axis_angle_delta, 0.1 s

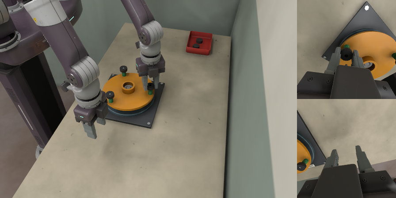R 446 -288 134, -1 0 -100, 0 -100 0, 46. L 522 -21 103, 0 0 -100, -81 -59 0, 31. Base. Camera 757 -650 737, -25 64 -73, 93 36 0

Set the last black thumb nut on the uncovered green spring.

right position: 0.0 0.0 0.0
left position: 0.0 -0.1 -0.2; rotation: 0.00 0.00 -1.00 27.0; gripper: 2.1
base: 0.0 0.0 0.0
